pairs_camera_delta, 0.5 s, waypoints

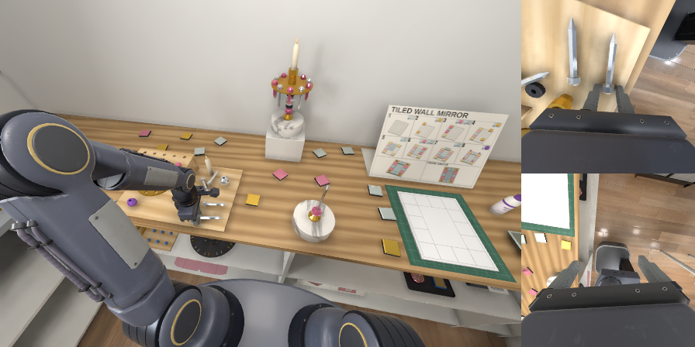R 499 205 234, 0 66 75, 7 75 -66, 110. L -232 160 695, -2 66 76, 3 76 -65, 29. Base. Head 8 49. Camera 1504, 0 -66 -75

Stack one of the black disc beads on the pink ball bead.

R: position x=+0 y=+0 z=+0 rotation rx=-0.1 ry=-0.2 rz=+0.0 | L: position x=-5 y=-20 z=-16 rotation rx=+0.0 ry=+0.3 rz=-0.3 grip=+13 | base forward=+0 left=+0 turn_left=+0.1
